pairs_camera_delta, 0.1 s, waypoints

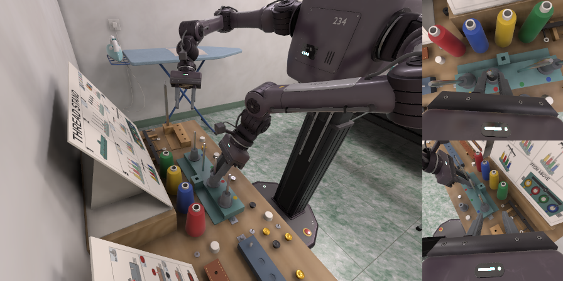R -95 -127 734, -4 100 -9, -100 -4 -6, 43. L 15 105 636, -53 78 33, -24 -51 82, 25. Base. Camera 539, 7 -80 -60

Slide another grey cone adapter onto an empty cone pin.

R: position x=+0 y=+0 z=+0 rotation rx=+0.2 ry=-0.3 rz=-0.2 | L: position x=-1 y=+8 z=+6 rotation rx=-0.5 ry=-0.1 rz=+0.1 grip=-10 | base forward=+0 left=+0 turn_left=+0.0
